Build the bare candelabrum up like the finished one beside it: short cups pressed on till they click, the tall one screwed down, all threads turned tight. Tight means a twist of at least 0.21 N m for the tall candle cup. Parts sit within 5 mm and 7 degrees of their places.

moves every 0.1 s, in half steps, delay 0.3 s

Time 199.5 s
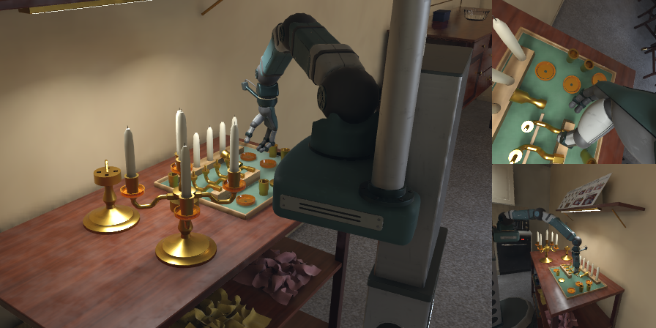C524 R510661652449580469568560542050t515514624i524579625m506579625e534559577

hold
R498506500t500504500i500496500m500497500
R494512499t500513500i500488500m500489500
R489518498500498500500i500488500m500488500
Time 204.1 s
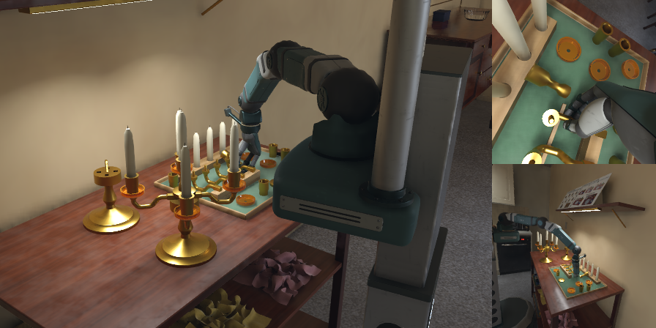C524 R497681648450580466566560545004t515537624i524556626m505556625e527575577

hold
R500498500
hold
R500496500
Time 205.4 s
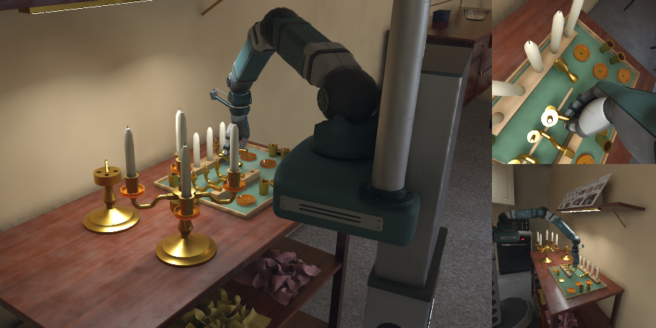C524 R485661634463580452549560563004t515537624i524557626m505556625e519549570

R412452408498436498500t501519492i498488495m500492496
R412456408498434498500
R412458408498434500500
R411462404498434500500
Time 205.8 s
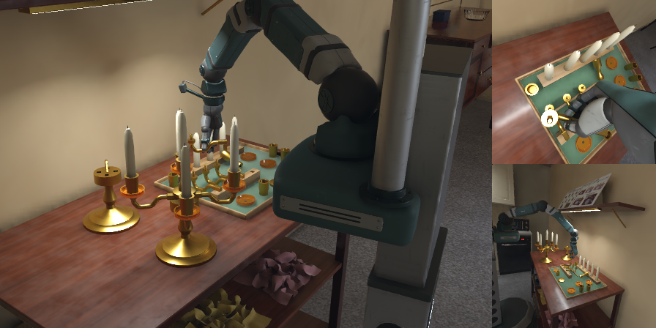C524 R468649615488579440517561577004t515537624i524557626m505556625e509538560

R411466402498432498500
R411468402498430498500
R411472402498430500500
R410480400498432500500t503519493m500490496
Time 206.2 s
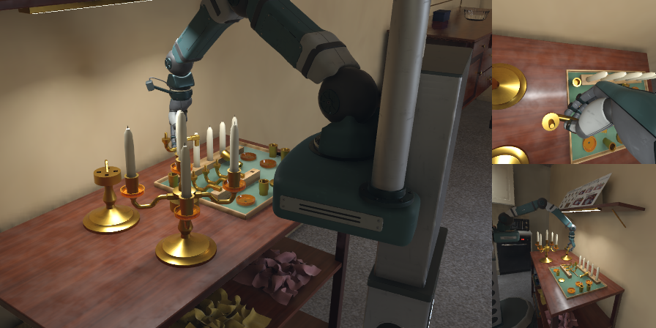C524 R450641595518579441478562576004t514537624i524556625m506557625e499533548

R410486398498432500500
R409496396498430498500
R414508401498432498500
R427530415498442500500
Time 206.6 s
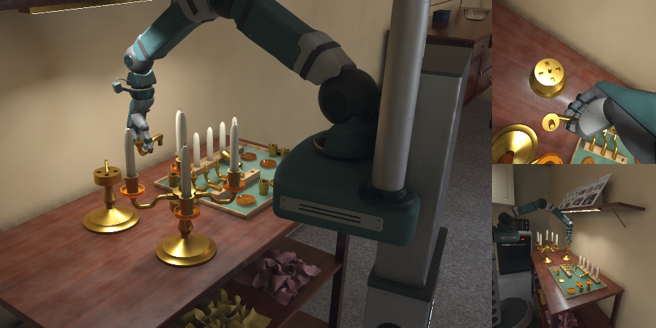C524 R432636574545578457444563554004t514537624i524556625m506557625e488534537

R444546434498456500500
R468548462500474500500
R484542483t504519493
R495524497500498502500
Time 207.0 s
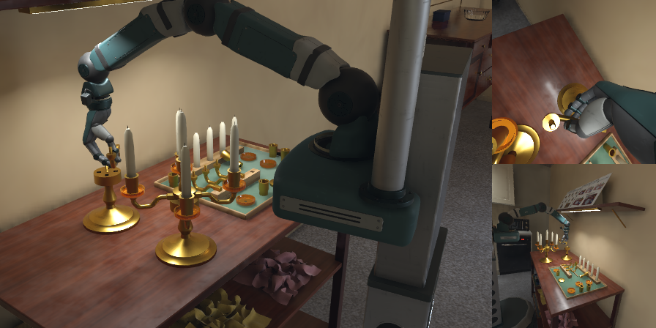C524 R416638557560577479427564525004t514537624i524555625m506557625e480542529

hold
hold
hold
hold
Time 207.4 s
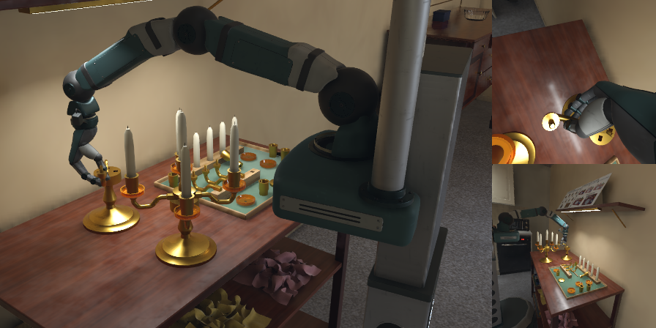C524 R412647552562577486424564516004t515537624i524556625m506556625e475549527

hold
R503502505503508505500
R506502509504514511500
R506500507504510507500
R503498504501504504500
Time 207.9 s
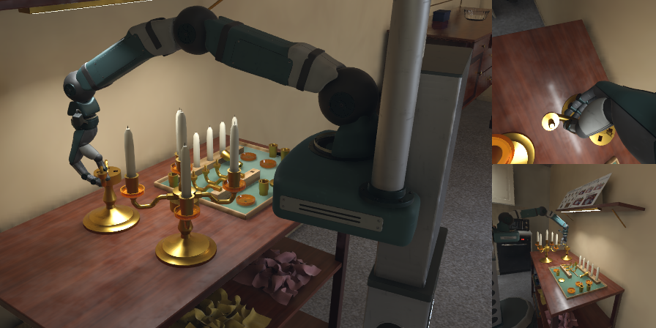C524 R412647552561578486424563517004t515537624i524556625m506556625e476549527

hold
R500500500
hold
R498502498
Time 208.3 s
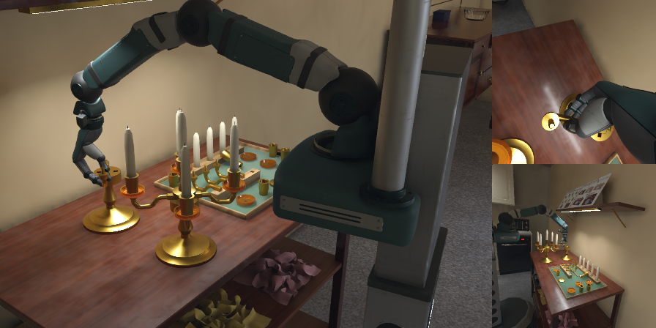C524 R412647553557581484422559523004t515537624i524556625m506556625e477545527

R498506498t505520493i497488495m499490495
R500506500
R500504500500500500500
R500504500
R500504500
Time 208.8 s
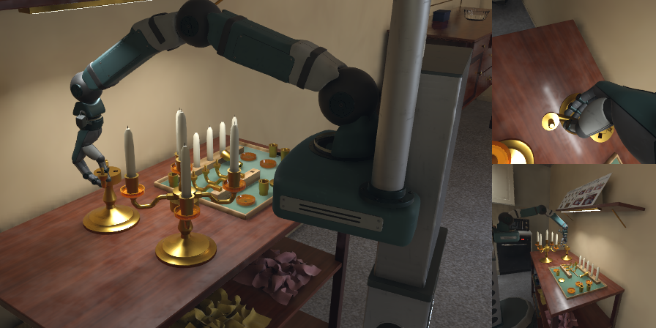C524 R412648553557581484422559523004t515537624i525556625m506556625e477546527

R500504500
R500504500
hold
hold
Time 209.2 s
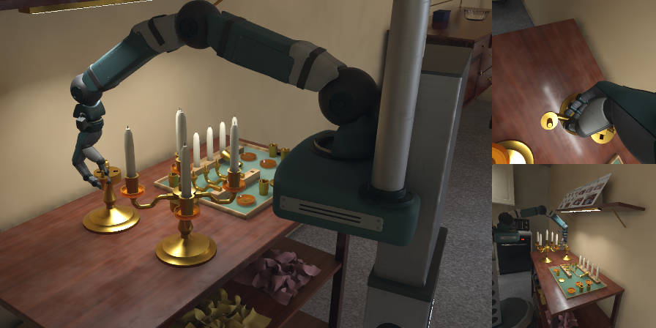C524 R412649553557581484423559523004t515537624i525556625m506556625e477546527

hold
R500500500500498500500
hold
R500500500500498500500
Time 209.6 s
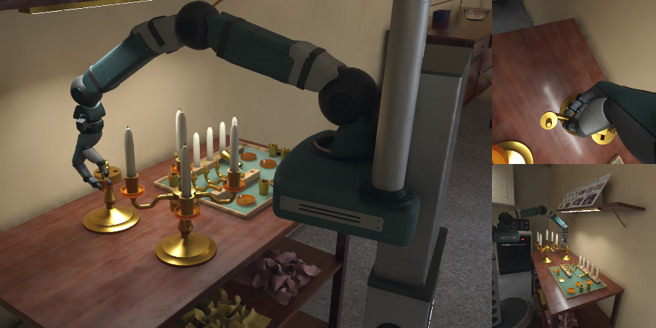C524 R412650553557581484422559523004t516537624i525556625m506555625e477547527

R500500500
R502500500
R502500500
hold
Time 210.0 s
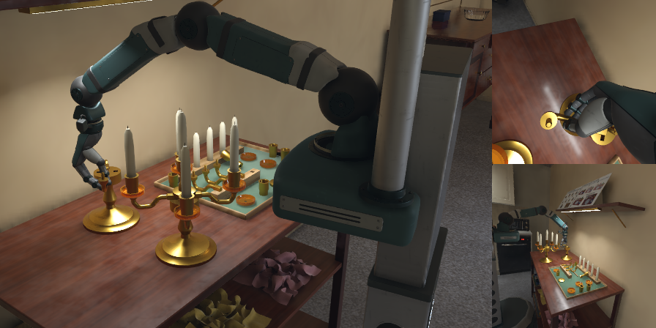C524 R412650553557581484422559522004t516537624i525556625m506555625e477547527

R500500502
R500502502
R500502500
hold
hold
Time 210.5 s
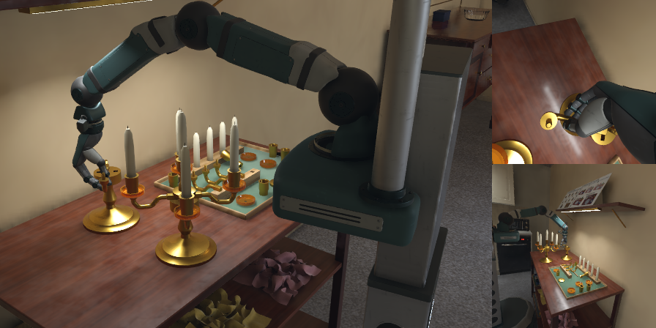C524 R412650553557581484422559522004t516537624i525556625m506555625e477547528

hold
R498500500497500495500
R496502501496500489500
R498506500496500491500
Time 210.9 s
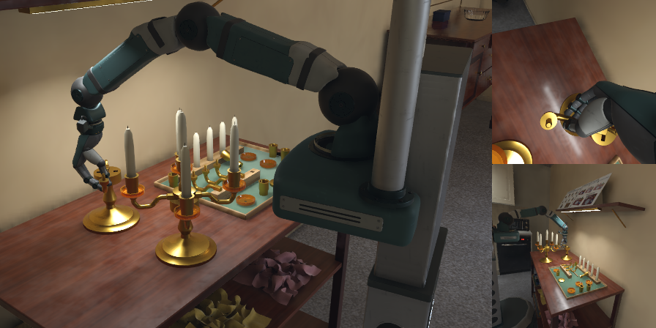C524 R412650553557581484422559522004t516537624i525556625m506555625e476547527

R500506500
R502504500
R502504500
R500506500
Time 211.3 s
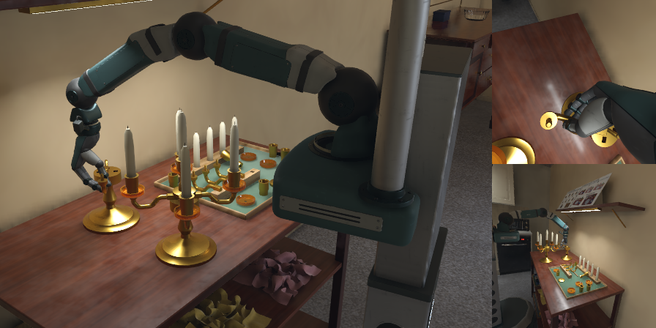C524 R412651553561577482426564520004t516537624i525556625m506555625e475553528

R500506500
hold
hold
hold
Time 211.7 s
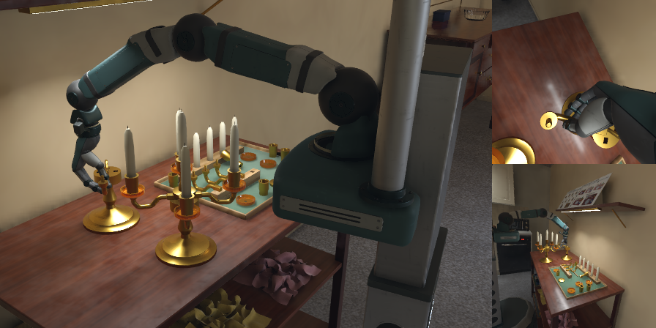C524 R412652553561577482426564520004t516537624i525556625m506555625e475553528

R500502500500502500500t502510497i498494498m500496498
R500504502t500499500i500499500m500499500
Rt500498500i500502500m500502500
Rt500496500i500504500m500504500
Rt500494499i500507499m500507499
Rt500495500i499506500m500507500
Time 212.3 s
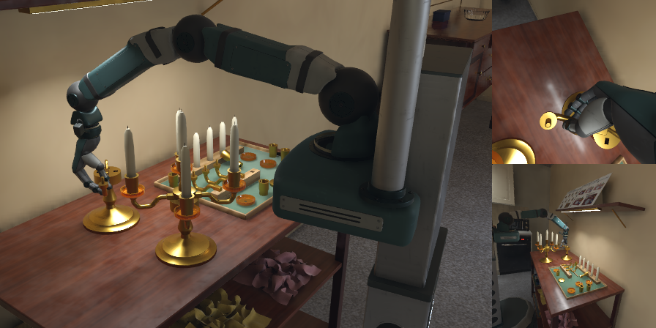C524 R412653553561577482426564521007t515535625i525556626m506556626e475554528

Rt500498500m500505500
Rm500501500
R498498500
R490486502
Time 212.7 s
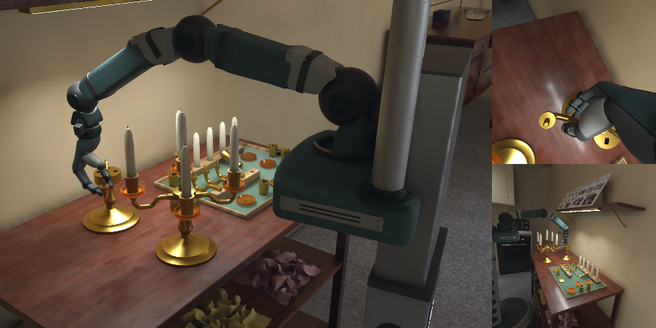C524 R412653553561577482426564521019t515530624i524563625m506564625e475554528

R480472504
R475462507
R478454511
R486438519500508500500
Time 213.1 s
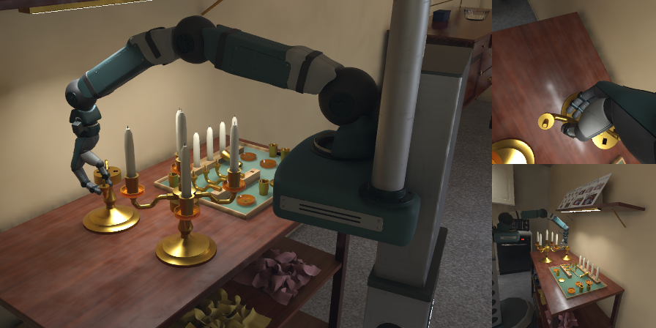C524 R410650554561577482426564521019t515530624i524564625m506564625e474555528

R500424531500518500500t500501500i500499500m500499500
R534428548502534502500t500506498i500497499m500498499
R567446566502550502500t500503500i500497500m500497500
R591468577502560502500t500507498i499497499m500497499
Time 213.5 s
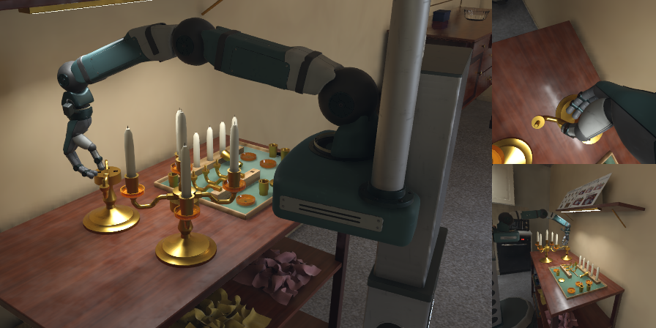C524 R407638558560577478427564526019t515530624i524564625m506564625e475554529

R602490581502566500500t501512496i499494498m500495498
R606508580502568500500t500501500i500499500m500499500
R608518580502568502500t500505498i500497499m500497499
R606524580502566502500t499491503i501504502m500503502
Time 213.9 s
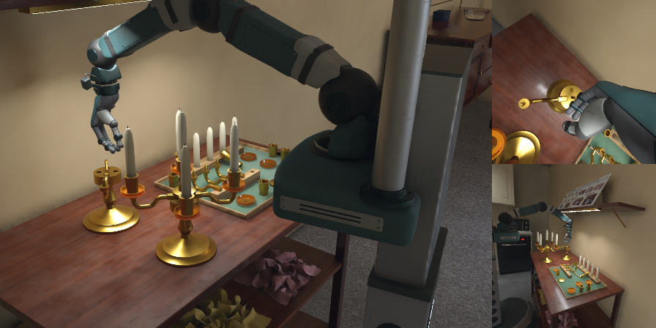C524 R421630570548578460440562550010t516536623i523560625m506561624e484539535

R604530581502566500500t499493502i500502501m500502501
R600536580500564500500
R600540580502564500500
R598544580502564502500
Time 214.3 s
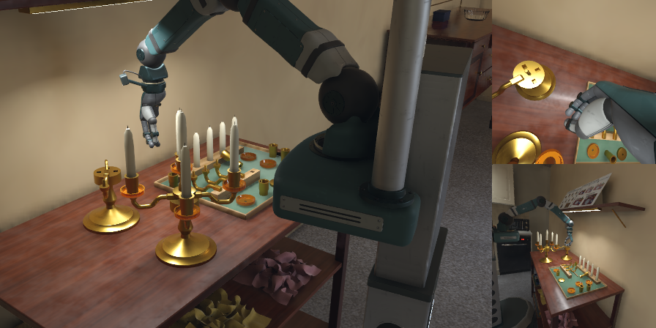C524 R446635589519579442477561576010t515535624i524560625m506561625e499529545

R594546579502564502500
R590550580502562502500
R588552582502562502500
R584556583502560502500
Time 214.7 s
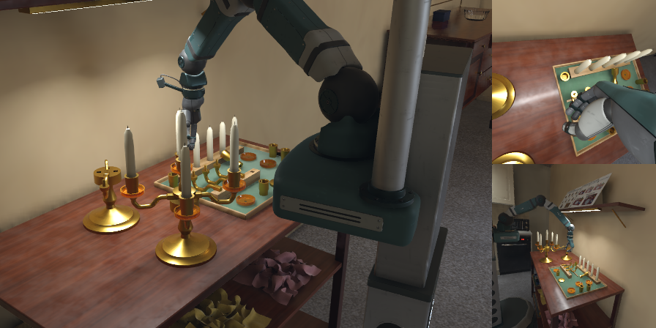C524 R463643603493580440509560579013t515533624i523560625m506561625e507529553

R580560582502558502500
R574566581502556502500
R565570579502552502500
R549572568502544502500
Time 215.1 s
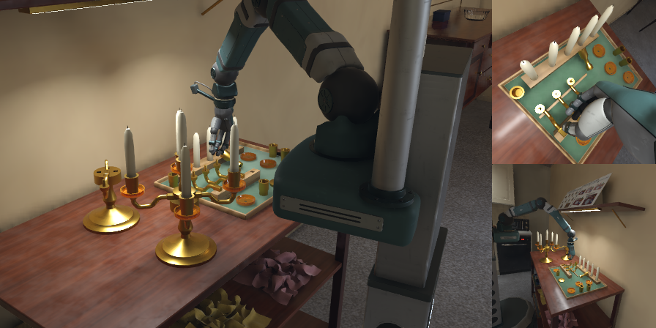C524 R481654621467580450543560568013t515533624i523560625m506561625e517536563

R531570551502534502500
R505558524
R488544502
R487522495
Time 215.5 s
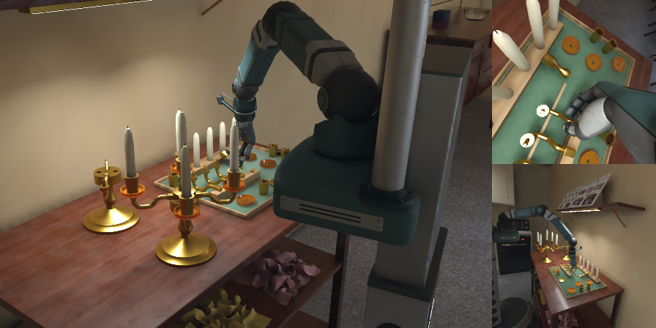C524 R493669637451580466564560549013t515533624i523560625m506561625e524551572

R495508497500500500500
hold
hold
R493508495
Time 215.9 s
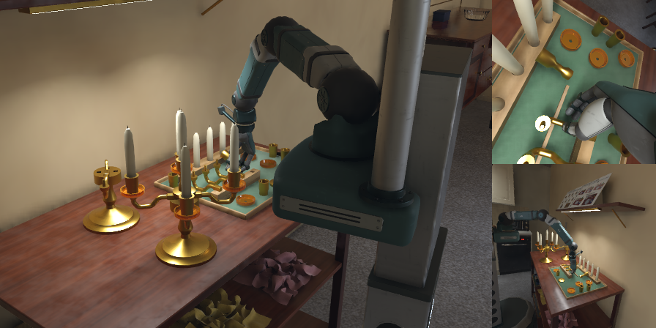C524 R492677638450580468566560546013t515533624i523560625m506561625e523560574

R490516490500502500500
R490518490
R490516492500500500500
R491514494502498500500
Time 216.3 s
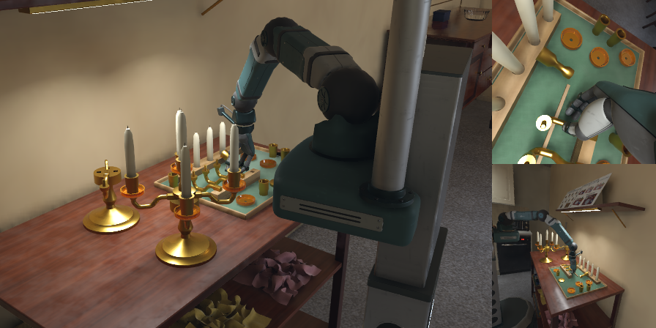C524 R491678637450580468566560546013t515533624i523560625m506561625e523561574

R491512496
R495508497500498500500
hold
hold
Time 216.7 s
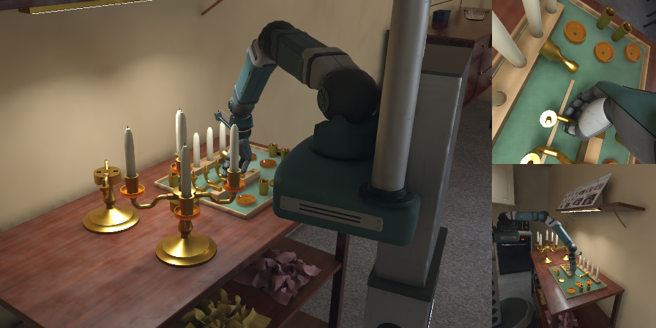C524 R489682636449580469566560546013t515533624i523560625m506561625e521563574

Rt500504500i500495500m500497501
hold
Rt500504500i500495500m500496500
R500500500t500499500i500499500m500495500
Rm500495500
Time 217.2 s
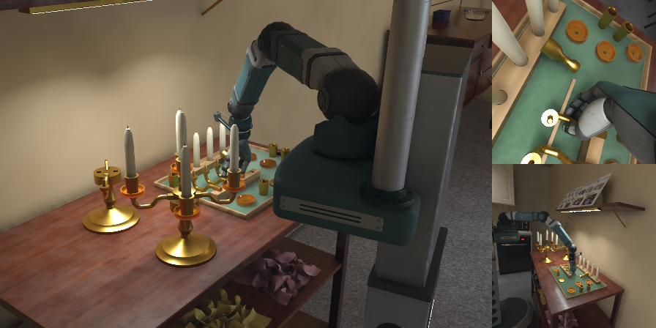C524 R489682636450580468565560547009t515534624i524558626m506559625e521564574

Rt501506499i500497499m500499499
Rt502515496i499493498m500497497
hold
Rt501515495i498492497m500495497
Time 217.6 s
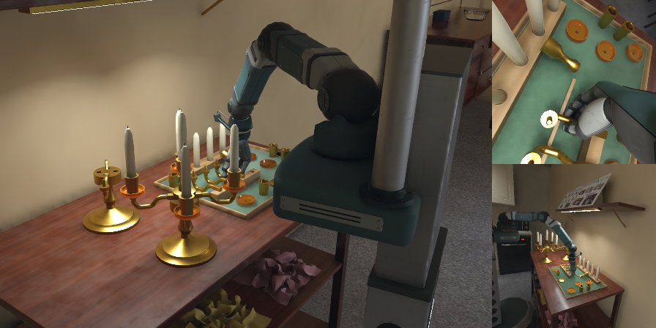C524 R489682636450580468565560547008t515532625i524557626m506555626e521564574

Rt501515495m499494497
hold
Rt502516494
Ri498491497m500494497
R500498500t502517494
R500488500i498490496
R500478500m500493497
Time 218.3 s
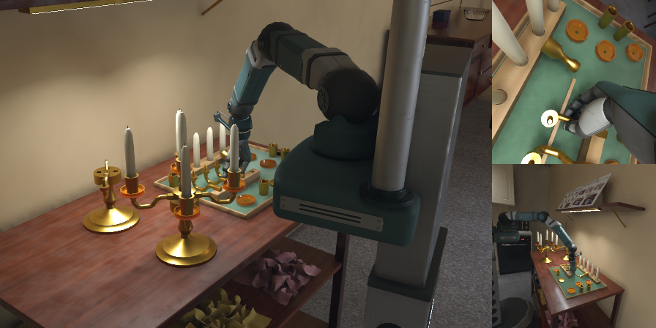C524 R489682636450580468565560547005t515536624i524556626m506555625e521564574

R500470500t502518493
R500470498t502519493i498490496m499492496
R500482500t502520492i497489495m499491495
R500494500
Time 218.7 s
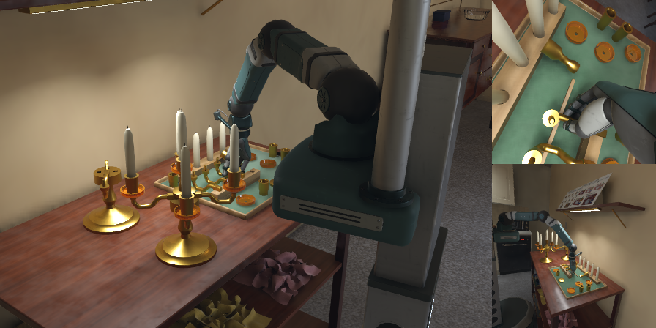C524 R489679636450580468565560547005t515536624i524556626m507556625e521560574

hold
Rt503519493
R500496498
R493480495500498500500
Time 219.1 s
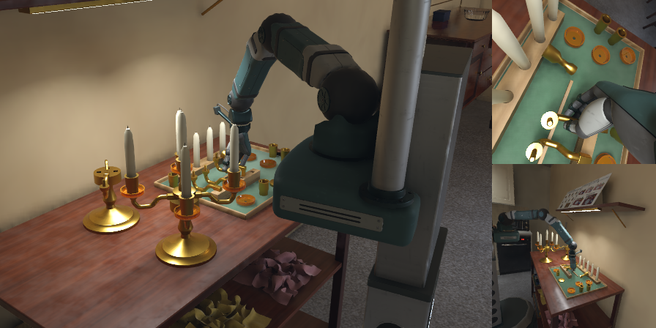C524 R489676635450580468565560547004t514537624i523556625m506556625e521558573

R480460490500496500500
R457444480502492502500
R434440467502486502500
R412440457502482502500
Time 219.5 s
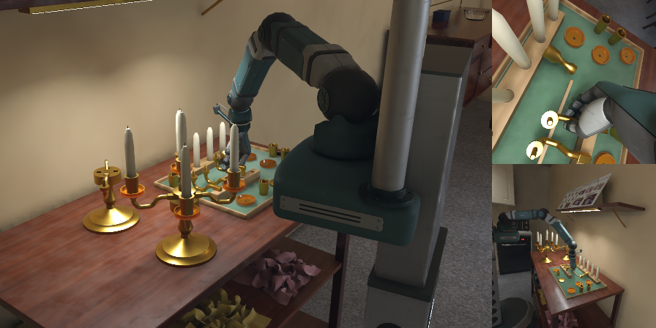C524 R488674635450580468565560547004t514537624i523556625m506556625e521555572

R398444449502478500500
R392452442500476500500
R392458440502474500500
R389462437502474502500
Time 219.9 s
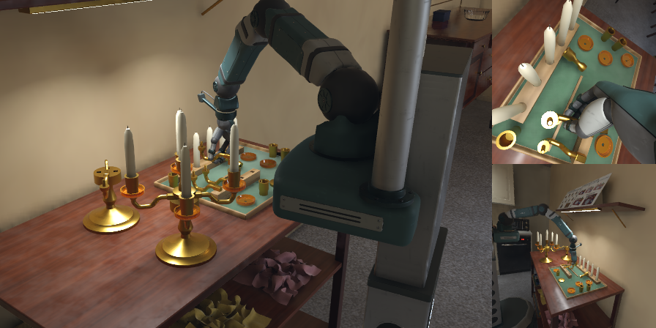C524 R472661627453580464559559555004t514537624i523556625m506556625e512545565

R389466437502476502500
R389468435500476500500
R391470435500476500500
R388474433500474500500
